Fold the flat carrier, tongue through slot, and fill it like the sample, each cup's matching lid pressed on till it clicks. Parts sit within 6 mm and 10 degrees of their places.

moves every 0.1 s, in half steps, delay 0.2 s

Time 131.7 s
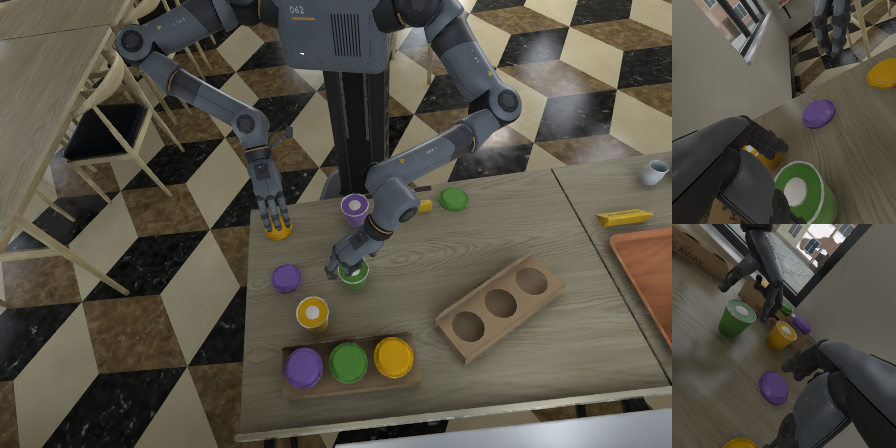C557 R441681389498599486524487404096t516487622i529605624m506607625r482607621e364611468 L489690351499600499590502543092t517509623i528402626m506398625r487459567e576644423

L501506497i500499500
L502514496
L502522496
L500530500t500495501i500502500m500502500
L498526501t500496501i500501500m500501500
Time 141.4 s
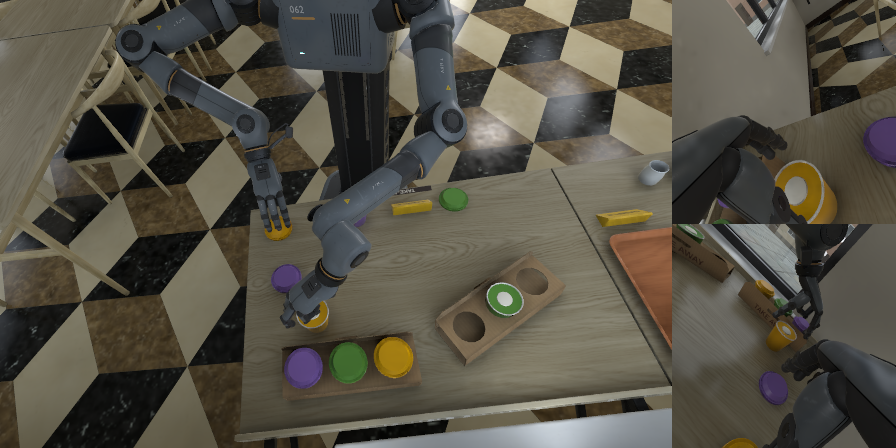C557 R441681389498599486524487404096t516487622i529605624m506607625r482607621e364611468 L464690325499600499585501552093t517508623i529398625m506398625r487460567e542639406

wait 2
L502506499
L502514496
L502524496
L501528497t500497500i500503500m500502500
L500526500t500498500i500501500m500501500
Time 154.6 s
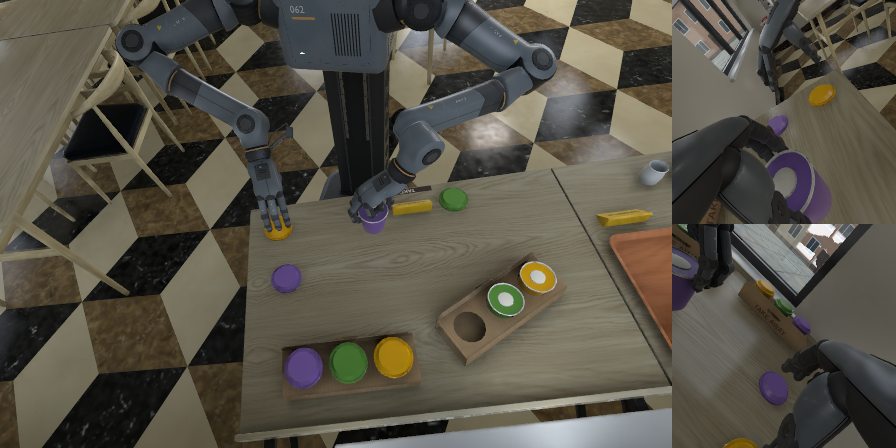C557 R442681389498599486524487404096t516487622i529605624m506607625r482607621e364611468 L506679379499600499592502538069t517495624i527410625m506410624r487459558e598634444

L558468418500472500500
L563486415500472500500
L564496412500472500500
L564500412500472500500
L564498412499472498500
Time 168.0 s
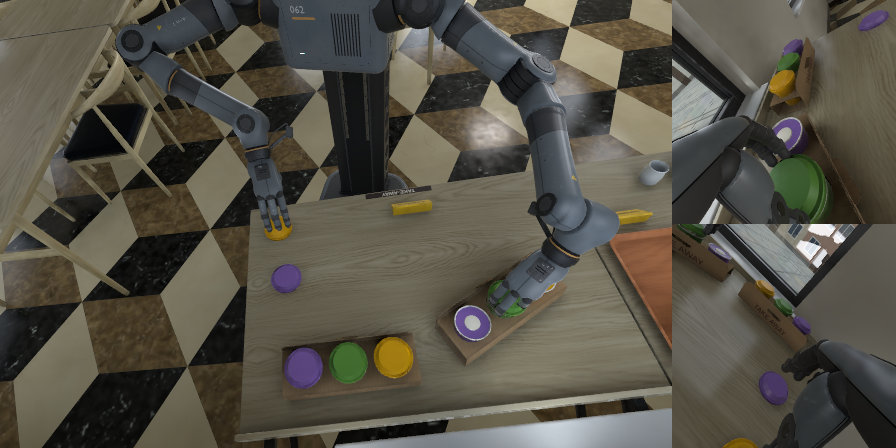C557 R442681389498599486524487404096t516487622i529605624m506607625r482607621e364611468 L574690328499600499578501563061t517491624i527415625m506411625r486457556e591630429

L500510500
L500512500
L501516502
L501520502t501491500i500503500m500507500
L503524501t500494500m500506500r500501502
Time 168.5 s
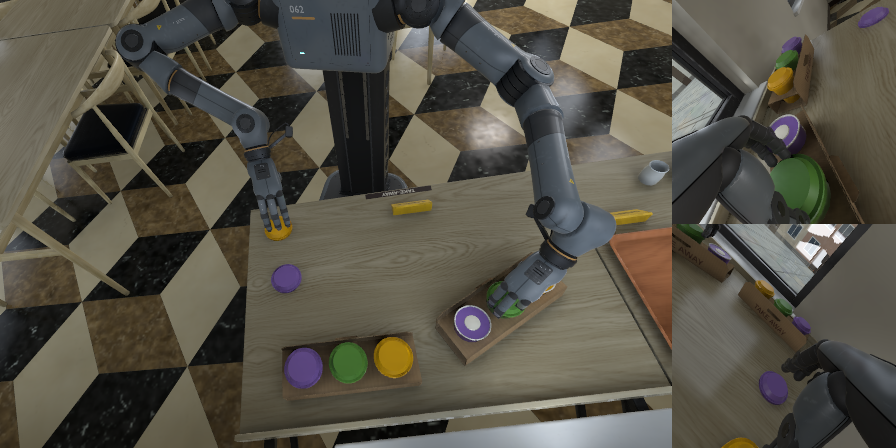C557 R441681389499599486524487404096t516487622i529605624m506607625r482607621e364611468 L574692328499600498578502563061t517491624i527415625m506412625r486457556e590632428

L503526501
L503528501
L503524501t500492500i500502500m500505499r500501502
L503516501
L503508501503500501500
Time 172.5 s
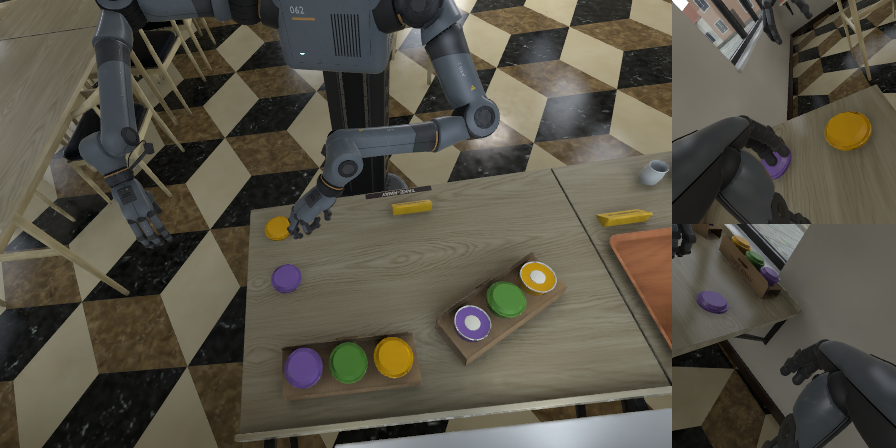C557 R364677380501600499543499410088t517494624i528599624m506599625r483599621e360590480 L461691382499600500588501548070t517497623i527410625m506410625r487460567e567654426

L417536541
L425532535500504500500
L438528529501504502500
L453526524
L471520514
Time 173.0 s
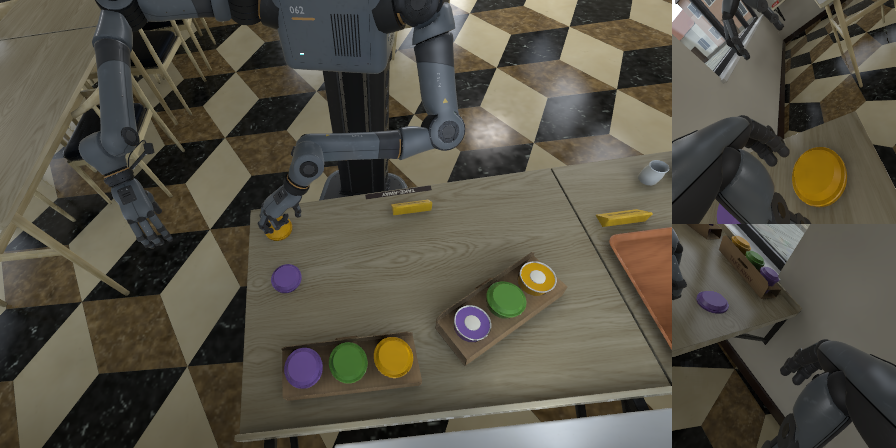C557 R364677380501600499543499410088t517494624i528599624m506599625r483599621e360590480 L439700392499600499590501544070t517497623i527410625m506410625r487460567e549661426

L484514508
L495508503
hold
hold
hold
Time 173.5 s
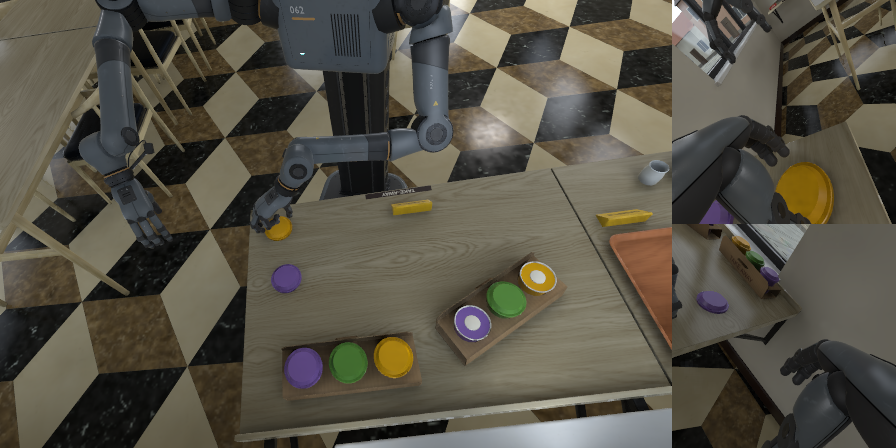C557 R364677380501600499543499410088t517494624i528599624m506599625r483599621e360590480 L433705395499600499590502544070t517497623i527410625m506410625r487460567e542663428

L500500500
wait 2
L499500498
hold
L500500500
hold
L503502501
L503510501
L503518501
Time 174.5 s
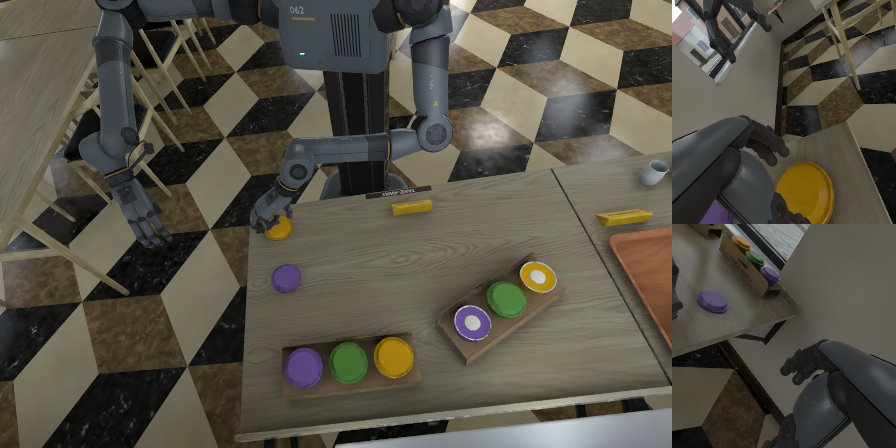C557 R364677380501600499543499410088t517494624i528599624m506599625r483599621e360590480 L433705395498600499590502544070t517497623i527410625m506410625r487460567e542663428

L501524502
L501524502
L501518502499500498500
L500510500
hold
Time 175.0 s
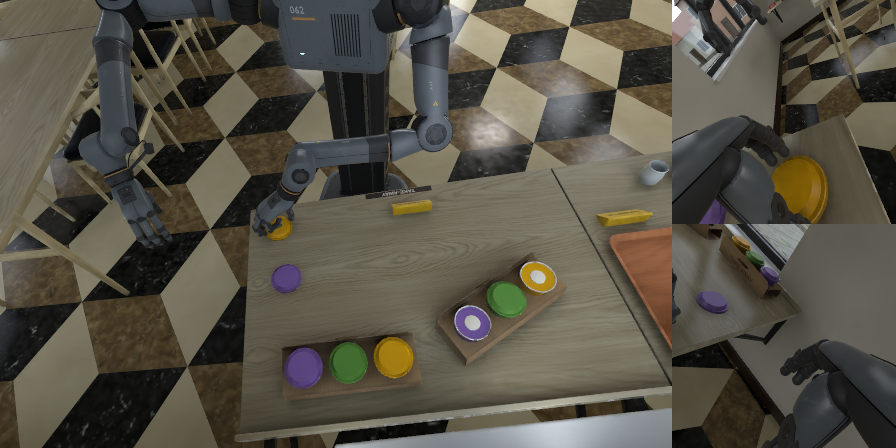C557 R364677380501600499543499410088t517494624i528599624m506599625r483599621e360590480 L433710395499600500590501544070t517497623i527410625m506410625r487460567e542663429

Lt500497500i500502500m500503500
R500500500 Lt500491500i499508500m500508500
Lt500487500i499512500m500512500
Lt500488500i499511500m500512500
Lt500497500i500499500m500499500
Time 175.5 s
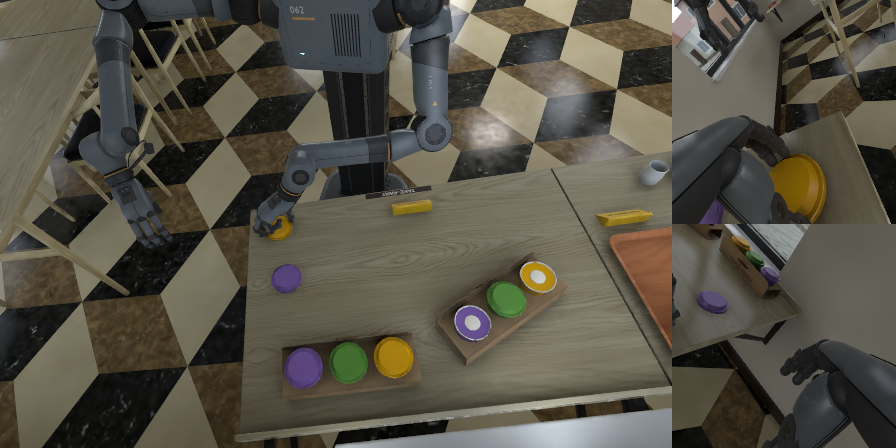C557 R364677380501600499543499410088t517494624i528599624m506599625r483599621e360590480 L433711395499600499590502544065t517494623i527413625m506412624r487460567e542664429

Lt501493500i500499500m500499500r500500498
Lr500500497
Lt501492500i500503500m500504500
Lt500494500i500504500r500500497
hold
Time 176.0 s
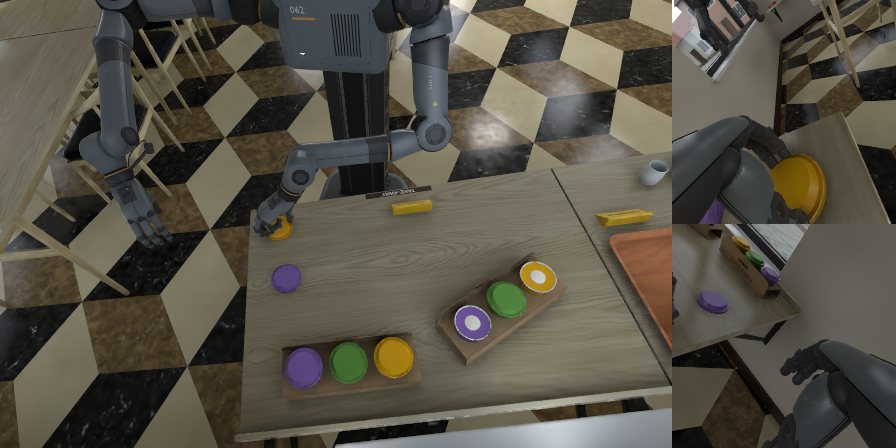C557 R364677380501600499543499410088t517494624i528599624m506599625r483599621e360590480 L433710395499600499590502544059t517490624i527415625m506415625r487460565e542664429

hold
L503498501r500499498
L508490497
L519474492
L536458488
L559450480
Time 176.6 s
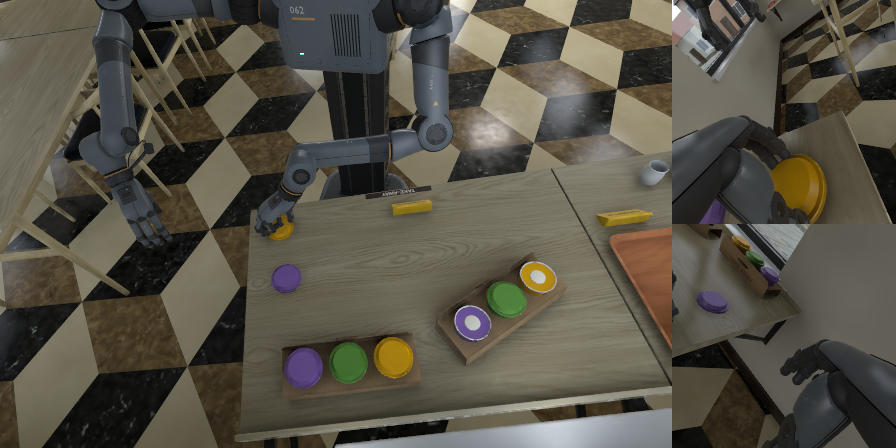C557 R364677380501600499543499410088t517494624i528599624m506599625r483599621e360590480 L435709395499600499590501544058t517491624i527416625m506416625r487459561e543663429

L576446473
L585446470
L585446470
L585446470
L585446470
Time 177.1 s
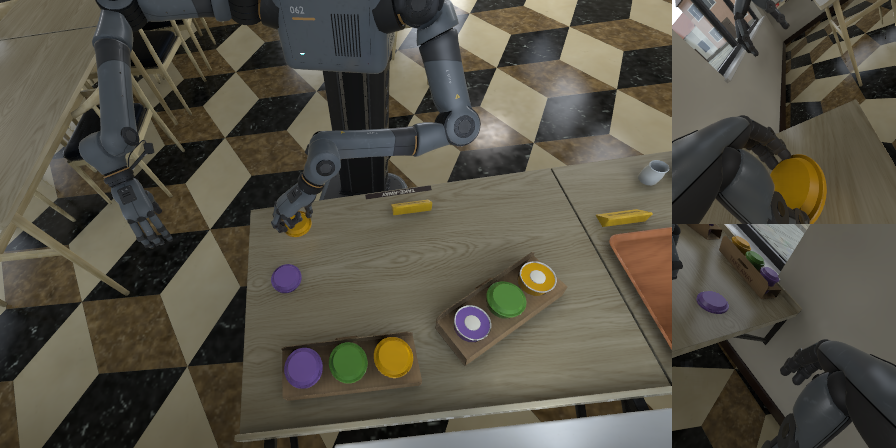C557 R364677380501600499543499410088t517494624i528599624m506599625r483599621e360590480 L452696388499600499590502544058t517491624i527416625m506416625r487459561e557659427

L587448471
L588448470
L585446470
L585448470
L588454470
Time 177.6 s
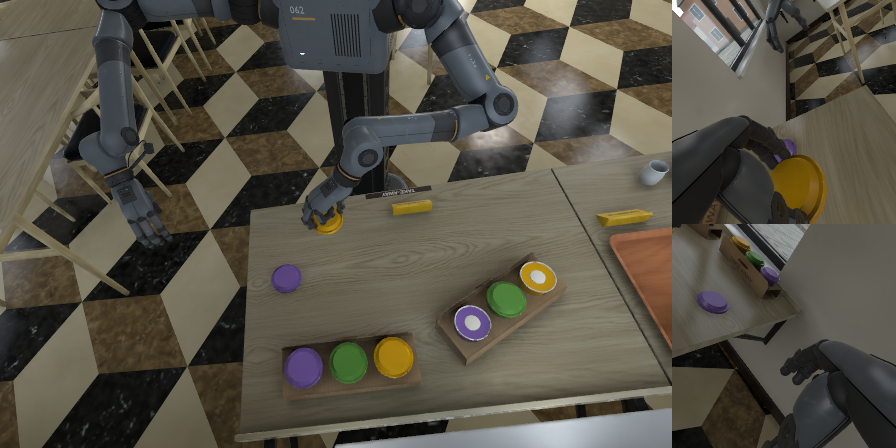C557 R364677380501600499543499410088t517494624i528599624m506599625r483599621e360590480 L475681380499600499590502544058t517491624i527416625m506416625r487459561e576649428

L592466468502498499500t501493500m500503499
L595480466
L599494465
L599500465
L599500465
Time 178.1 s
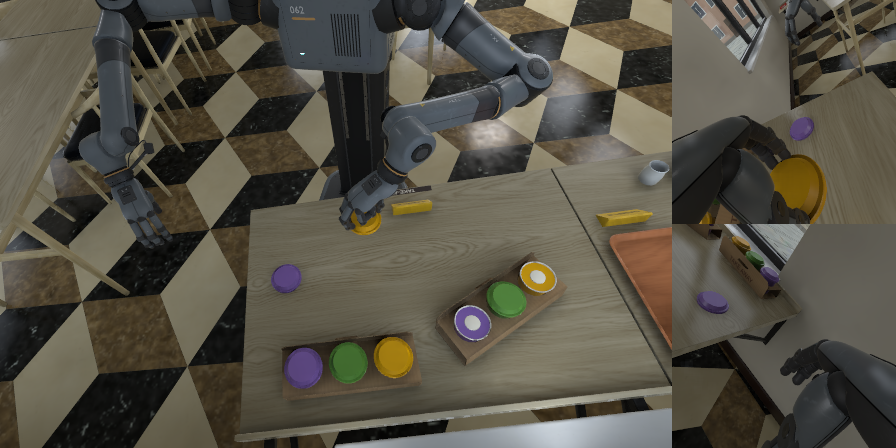C557 R364677380501600499543499410088t517494624i528599624m506599625r483599621e360590480 L503672371499600500590501544058t517490624i527416625m506416625r487459561e595633436

L599500465
L599502465
L601502464
L601502464
L599504465
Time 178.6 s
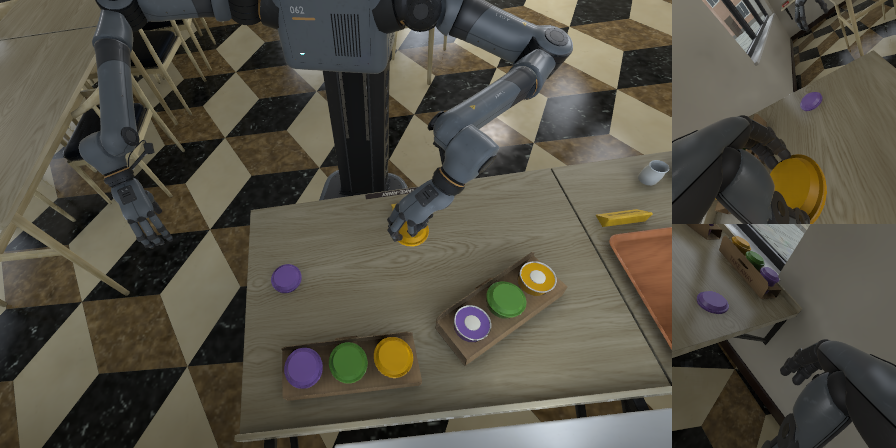C557 R364677380501600499543499410088t517494624i528599624m506599625r483599621e360590480 L527672363499600500590501544058t517490624i527416625m506416625r487459561e602625443

L598506466
L598508466502498499500
L599508465
L599510465e496498491
L599510465499500498500e494498484
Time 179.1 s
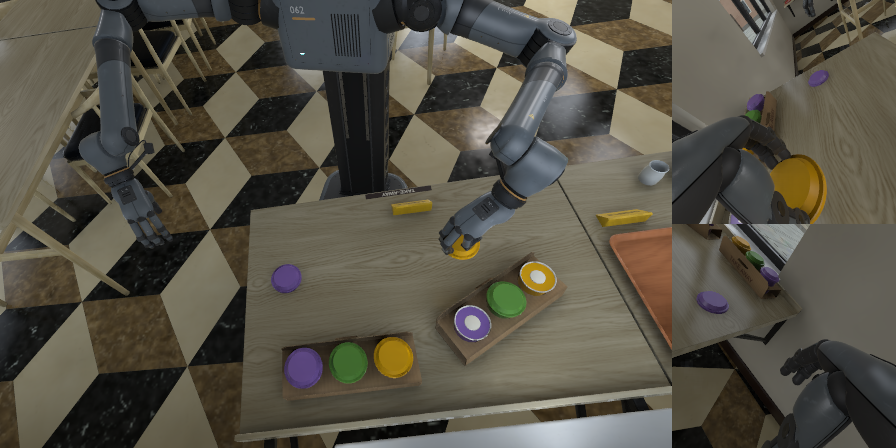C557 R364677380501600499543499410088t517494624i528599624m506599625r483599621e360590480 L553673354498600500589501545058t517490624i527416625m506416625r487459561e604623446

L599510465e491502479
L597508465
L590508466
L584510471
L571510477
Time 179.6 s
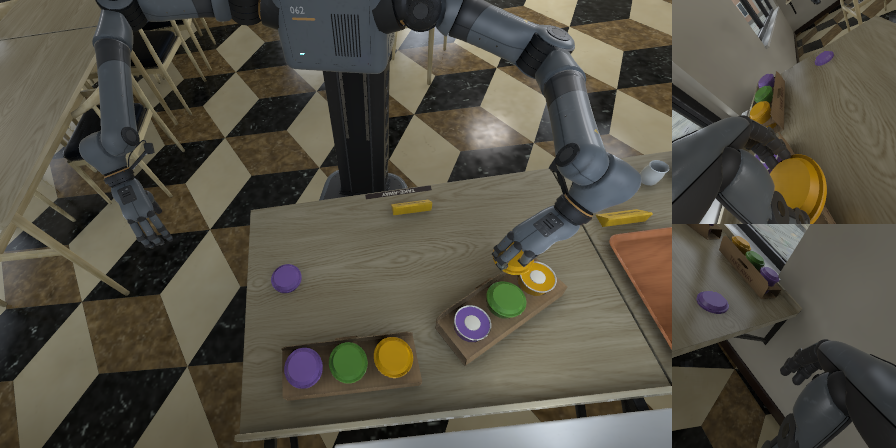C557 R364677380501600499543499410088t517494624i528599624m506599625r483599621e360590480 L580676344498600500589502545058t517490624i527416625m506416625r487459561e602624441

L554512481
L534514489
L516514494
L508508497499498498500
hold
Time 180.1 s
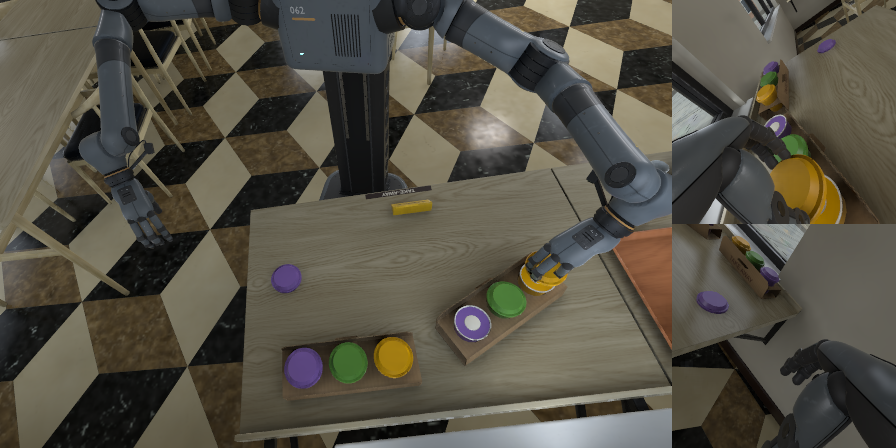C557 R364677380501600499543499410088t517494624i528599624m506599625r483599621e360590480 L595679340498600500589501545058t517490624i527416625m506416625r487459561e596625432

hold
hold
L501506504
L500512507
L500520507
L499524506
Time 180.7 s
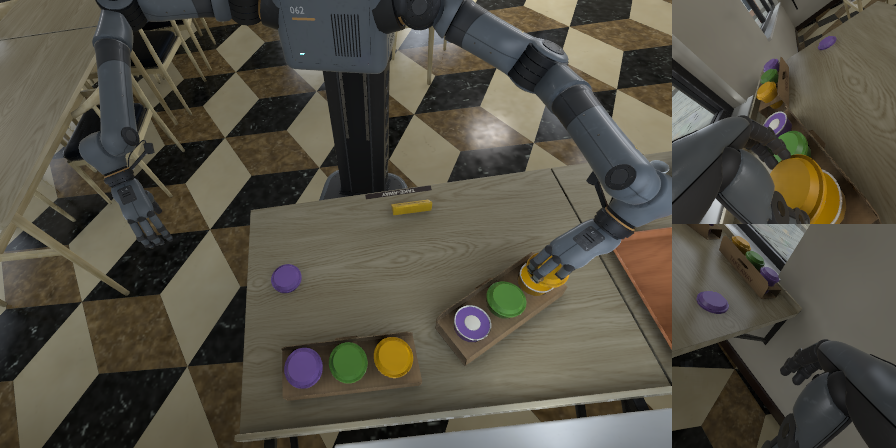C557 R364677380501600499543499410088t517494624i528599624m506599625r483599621e360590480 L595680340499600500589501546058t517490624i527416625m506416625r487459561e596625432

L499530503
L500532500
L499526498
L500520500
L500514500
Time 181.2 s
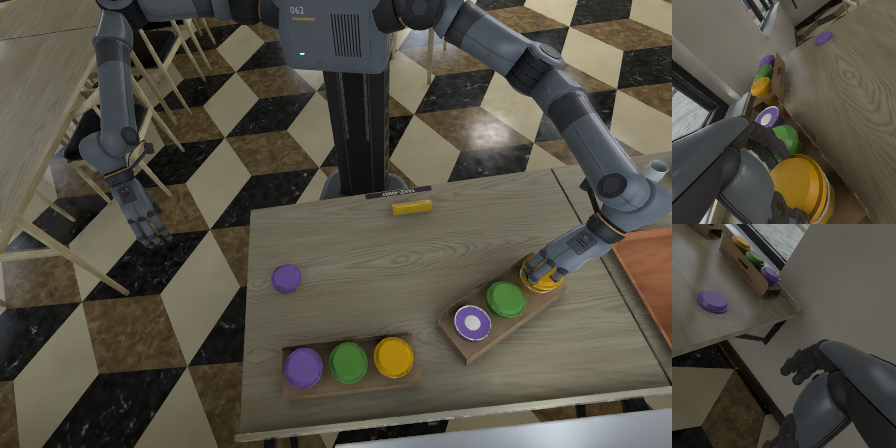C557 R364677380501600499543499410088t517494624i528599624m506599625r483599621e360590480 L595687341499600500589501546058t517490624i527416625m506416625r487459561e595628433

L500510500
L500510500
L500512500
L500512500
L500516500
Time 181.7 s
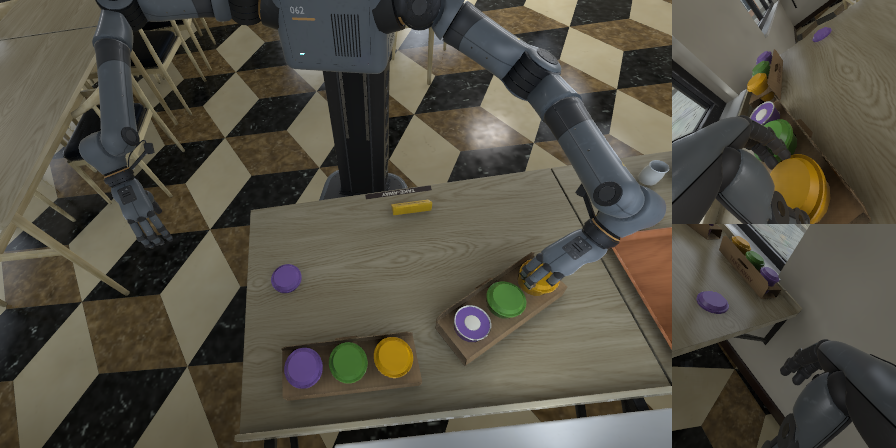C557 R364677380501600499543499410088t517494624i528599624m506599625r483599621e360590480 L595691341499600500589501546057t517490624i527416625m506416624r487459561e594630432

L500518500
L501522502
hold
L501520502
L501512502
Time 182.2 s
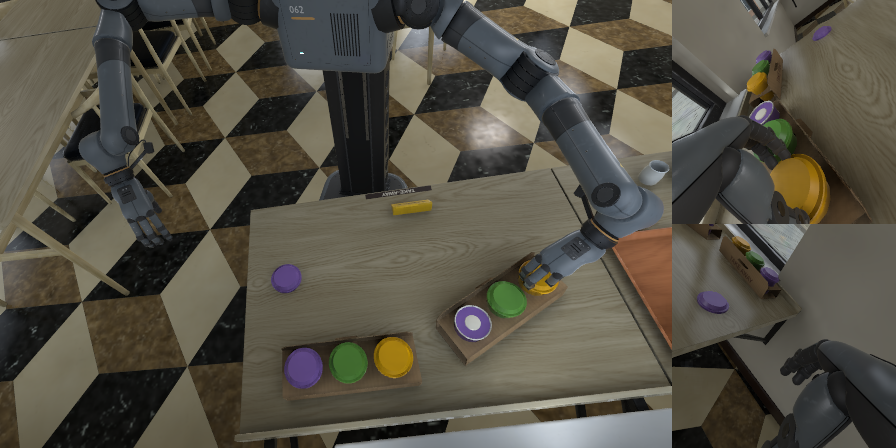C557 R364677380501600499543498410088t517494624i528599624m506599625r483599621e360590480 L595692341499600499589501546057t517490624i527416625m506416624r487459561e593630431

L501504502
hold
L501504502
hold
hold
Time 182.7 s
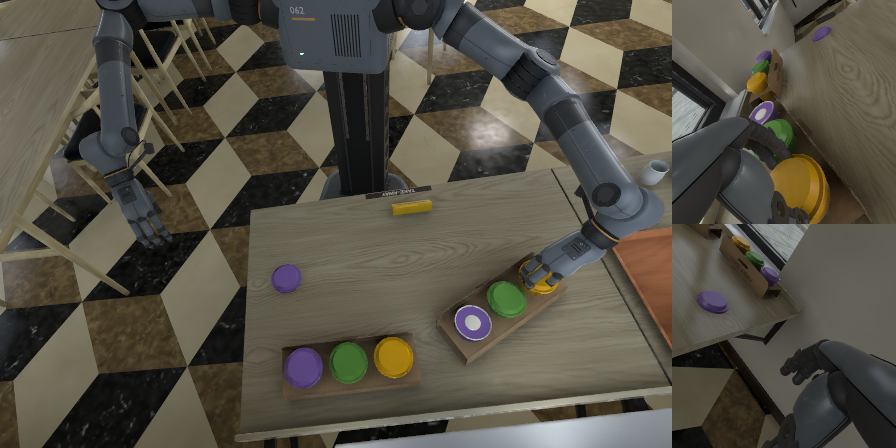C557 R364677380501600499543499410088t517494624i528599624m506599625r483599621e360590480 L595691341499600500589501546057t517490624i527416625m506416624r487459561e594630432

L502514499
L502522499
L500524500
L500528500501500502500
L503532501
L503532501
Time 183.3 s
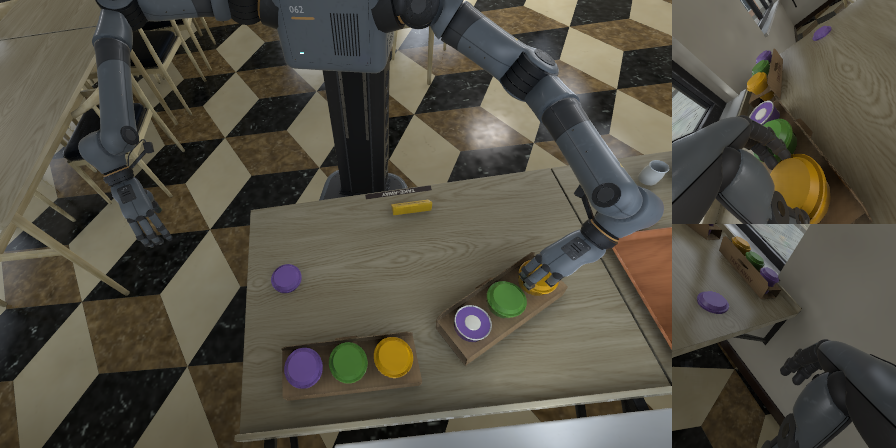C557 R363677380501600499543498410088t517494624i528599624m506599625r483599621e360590480 L595692341499600499589501546057t517490624i527416625m506416624r487459561e593630431

hold
hold
L503518501
L503508501
L503506501
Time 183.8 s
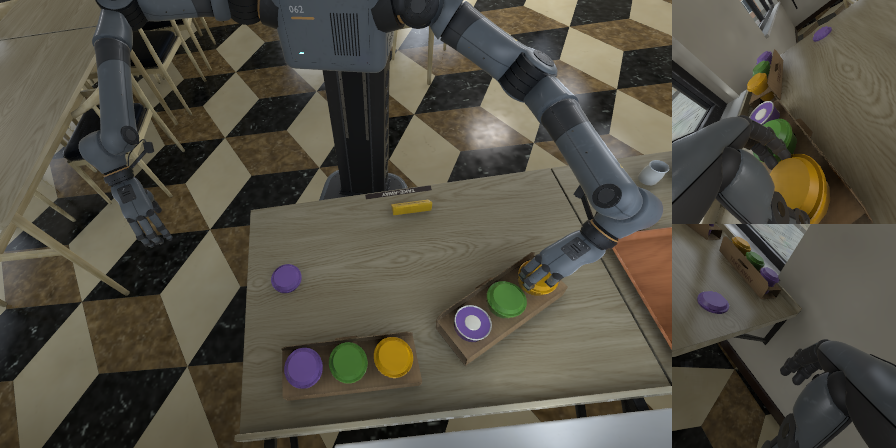C557 R363677380501600499543498410088t517494624i528599624m506599625r483599621e360590480 L595692340498600499589502546058t517491624i527416625m506416624r487459561e593631431

Le502494503
hold
hold
L500506500t500495500
L500504500t500498500i500501500m500501500
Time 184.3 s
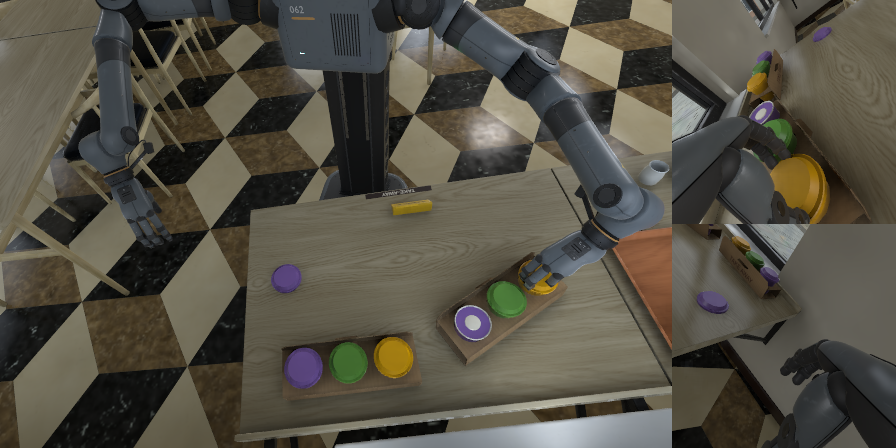C557 R364677380501600499543499410088t517494624i528599624m506599625r483599621e360590480 L595692340499600499589502546058t517490624i527416625m506416624r487459561e594630431

L500502500t500501500i500499500m500499500
L500498500i500498500m500498500
L498492501t500502500i500498500m500498500
L489484502t500503500i500497500m500497500
L464476504t500505500i500496500m500496500r500500501
L437474506r500501503
L411480511r500501504
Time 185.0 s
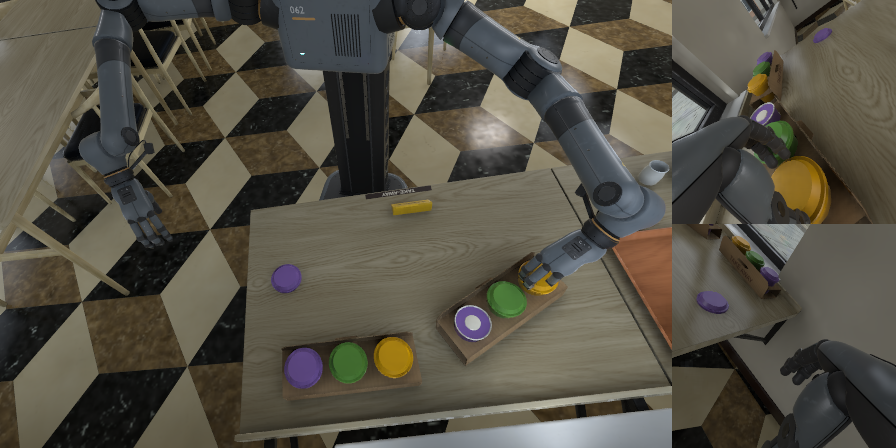C557 R364677380501600499543499410088t517494624i528599624m506599625r483599621e360590480 L594690341498600500589501546062t517492624i527413625m506413624r487459561e595629432

L397486511r500501504
L390490511r500500503e508500516
L390490511500502500500
L391490513
L390488511
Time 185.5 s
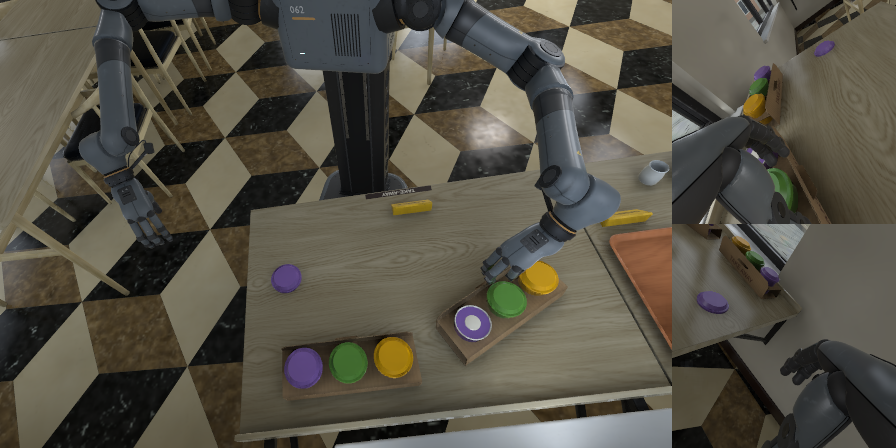C557 R364677380501600499543499410088t517494624i528599624m506599625r483599621e360590480 L571685343499600500589501546069t517496624i527410625m506410624r487460565e598629439

L390490511
L390492511
L390494511
L390496511499502503500
L390498511
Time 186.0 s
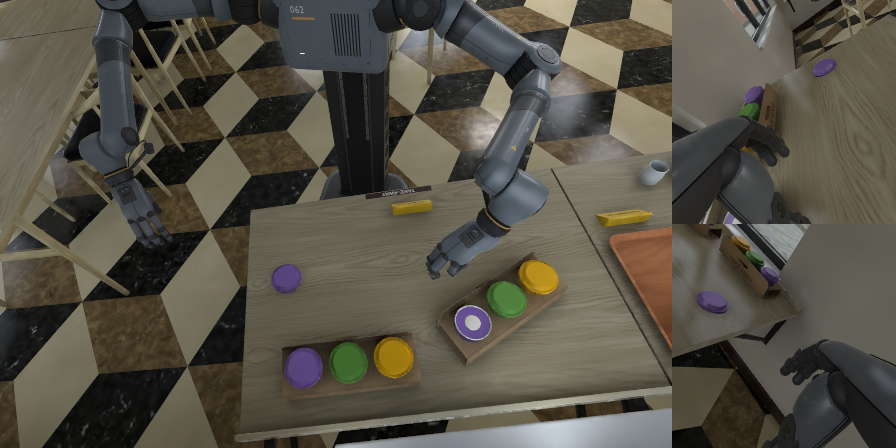C557 R364677380501600499543499410088t517494624i528599624m506599625r483599621e360590480 L541683346500600500589500545069t517496624i527410625m506410624r487460566e596631437

L390500511
L390500511
L390500511
L392506512500502500500
L392514512
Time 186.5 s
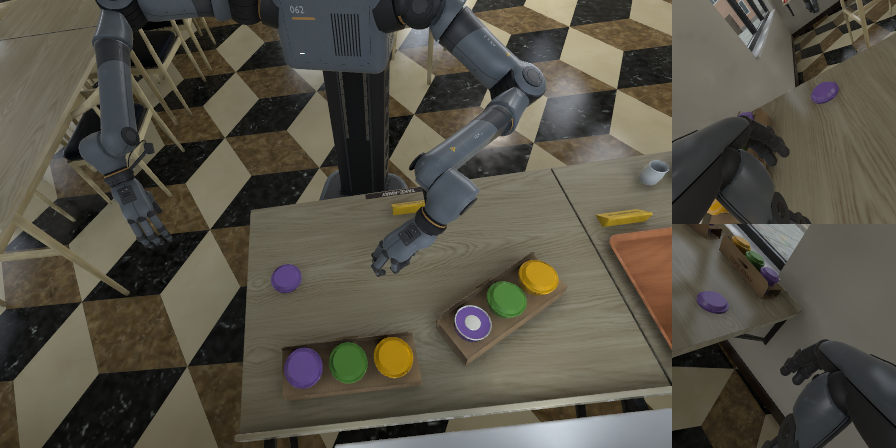C557 R364677380501600499543499410088t517494624i528599624m506599625r483599621e360590480 L512683348499600500590501544069t517496624i527410625m506410624r487460566e587638429

L394524511
L397534511
L398540510
L398540510
L397538511
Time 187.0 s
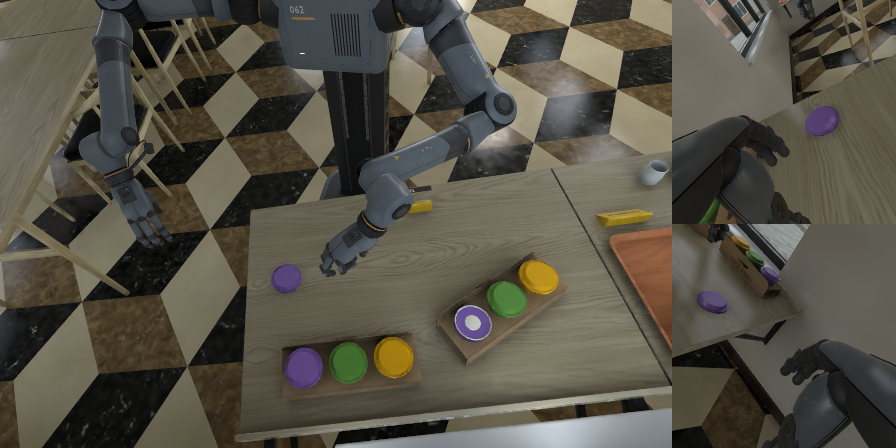C557 R364677380501600499543499410088t517494624i528599624m506599625r483599621e360590480 L483688351499600500590501544069t517496624i527410625m506410624r487460566e571645420

L398540513
L404538511
L415534509498502501500
L430530506
L447528504
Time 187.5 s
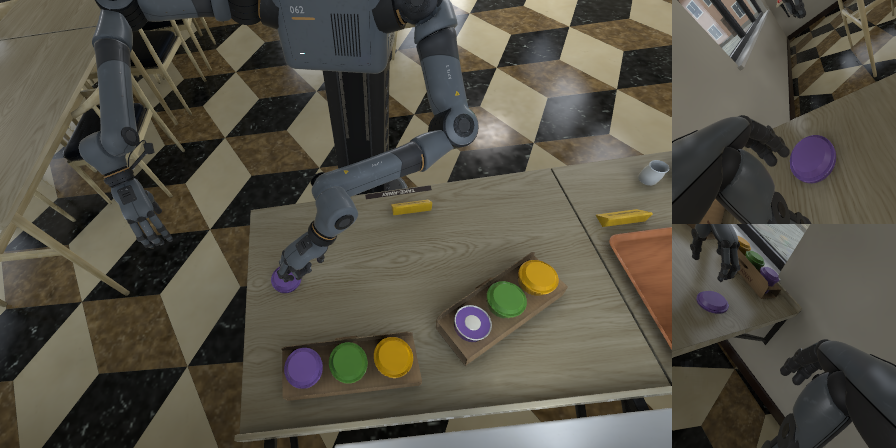C557 R364677380501600499543499410088t517494624i528599624m506599625r483599621e360590480 L456698354499600500590501544069t517496624i527410625m506410624r487460566e550651416

L466524503
L482516502
L494508502
L498502501
L500500500
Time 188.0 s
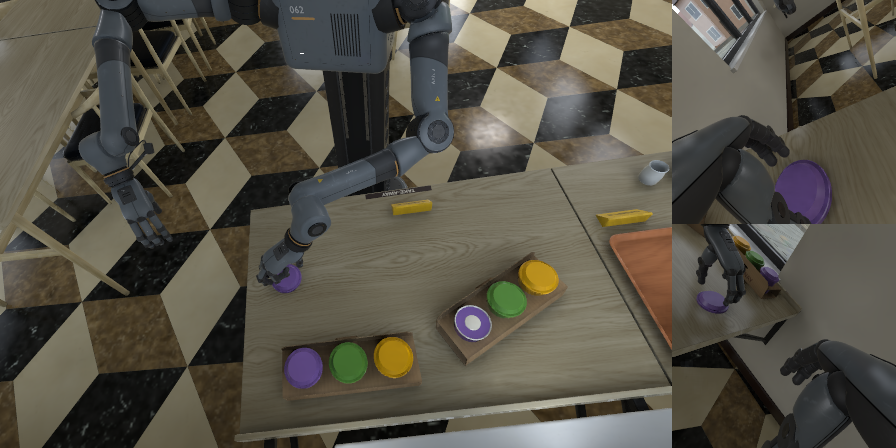C557 R364677380501600499543499410088t517494624i528599624m506599625r483599621e360590480 L443705355499600500590501543069t517496624i527410625m506410624r487460566e538652416

hold
hold
L501506497
L502514496
L503520498
L502520499
